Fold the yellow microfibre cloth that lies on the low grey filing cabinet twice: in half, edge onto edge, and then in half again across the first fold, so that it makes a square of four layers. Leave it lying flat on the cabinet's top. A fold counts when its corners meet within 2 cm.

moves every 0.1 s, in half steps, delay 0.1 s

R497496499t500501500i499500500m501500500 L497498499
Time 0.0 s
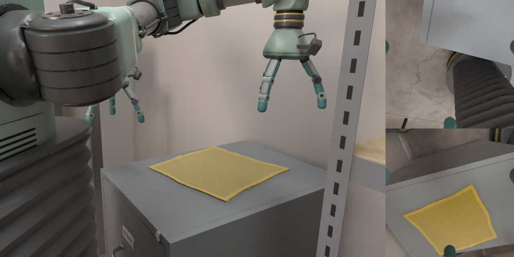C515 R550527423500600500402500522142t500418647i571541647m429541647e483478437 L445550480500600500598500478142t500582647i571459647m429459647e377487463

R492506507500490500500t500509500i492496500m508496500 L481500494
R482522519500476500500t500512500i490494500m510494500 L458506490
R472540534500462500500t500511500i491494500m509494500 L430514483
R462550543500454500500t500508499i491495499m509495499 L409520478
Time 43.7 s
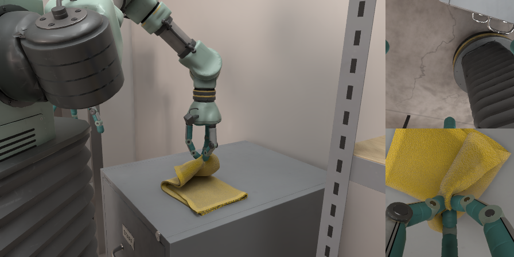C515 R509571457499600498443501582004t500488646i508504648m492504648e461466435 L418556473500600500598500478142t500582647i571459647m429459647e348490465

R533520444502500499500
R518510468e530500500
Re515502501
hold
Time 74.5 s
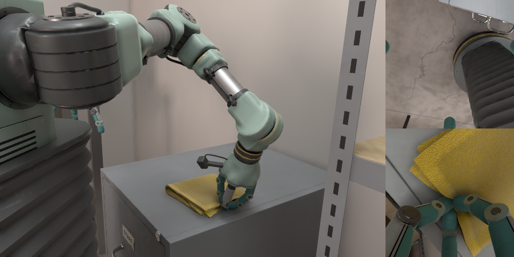C515 R524591427479593530545482588004t500494648i510506647m489506647e491490438 L418556473500600500598500478142t500582647i571459647m429459647e348490465

Ri494496499m506497499
Ri497498498m506497499
R497498499m506497499
R498490501m507496499
R496480501
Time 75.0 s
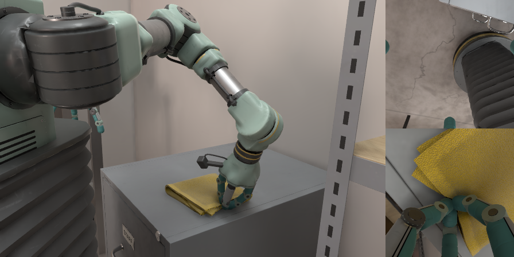C515 R523591428479593530545482588000t500497648i509506648m492505648e491490438 L418556473500600500598500478142t500582647i571459647m429459647e348490465

R494466506t500509495i490494494m511493493
R491456510497500499500t500522486i475485482m527484478
R488450515t500532475i465479467m538477461
R486450516495500498500t500535472i463477462m540476456
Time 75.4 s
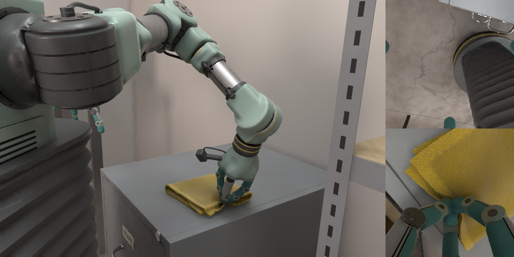C515 R523586429479593530545482588000t500497648i506505646m494505648e489487438 L418556473500600500598500478142t500582647i571459647m429459647e348490465

R488462513m539476457
Ri465477463
hold
hold
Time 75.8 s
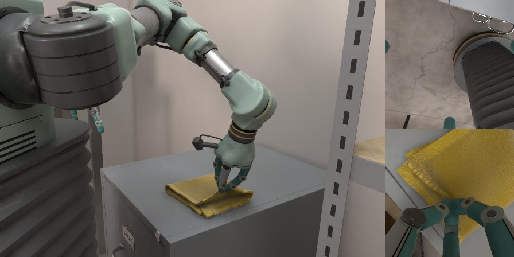C515 R521581431480594528544483588000t500498647i505505646m495506648e484482438 L418556473500600500598500478142t500582647i571459647m429459647e348490465

hold
R499494498t500533473i466478464m538476458
R499490498502500499500t500520483i476484477m527482473
R501486497503500501500t500490498i501498495m500497492
R502486495t500471501i520509501m480509499
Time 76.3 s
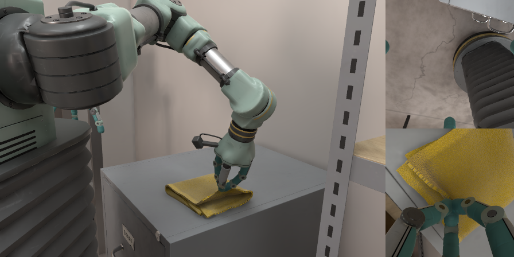C515 R521581431480594528544483588000t500497647i505505645m494505647e483482438 L418556473500600500598500478142t500582647i571459647m429459647e348490465

R504486492503500503500t500476500i522512502m478512500
R505488490t500479501
R505490490505500502500
R506492487
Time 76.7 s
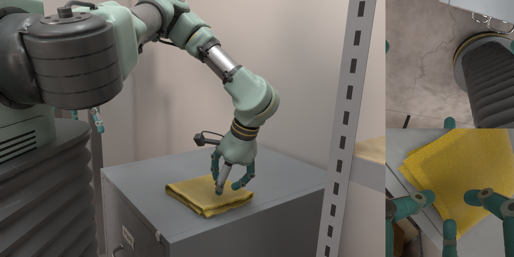C515 R522579430479593529545482588043t500471647i525515646m475515646e485480437 L418556473500600500598500478142t500582647i571459647m429459647e348490465

R506494487505500502500i502501500e525492493
R506498487e525494493
R507502489503500503500e524500496
R505506490503500503500e522506496
